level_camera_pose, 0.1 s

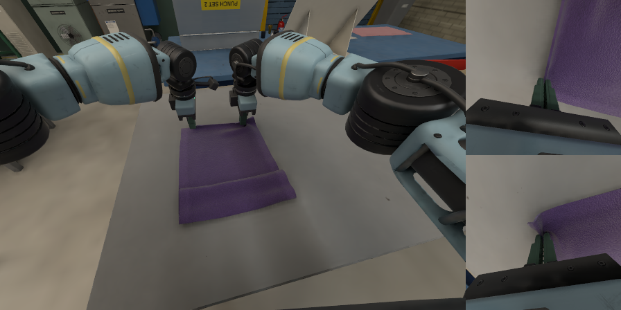R 34 351 477, -1 99 15, 15 15 -98, 4. L -137 349 454, -3 99 16, 13 16 -98, 2. Base. Head -3 48. Camera 378, 0 74 67, 100 0 0
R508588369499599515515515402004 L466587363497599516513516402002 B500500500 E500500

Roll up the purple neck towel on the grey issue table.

R508588369499599516515516402002 L466587364497599516513516402000
